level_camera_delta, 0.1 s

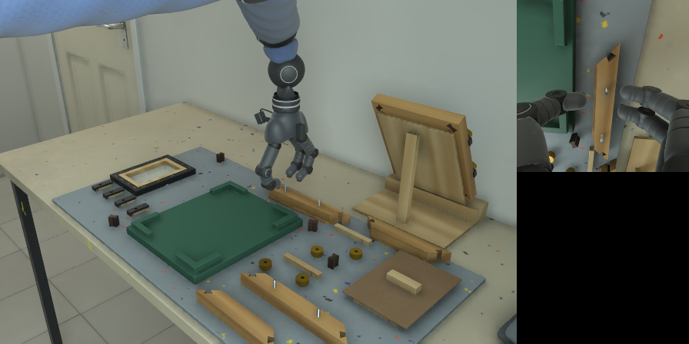R 55 554 1070, 0 100 0, 70 -1 71, 43, tips 0 -33 159, 15 32 160, -15 32 160. Base. Camera 614, -1 44 90, 100 1 0

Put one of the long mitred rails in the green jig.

R500499438500501500501t500500500i500500500m500500500 B500500501
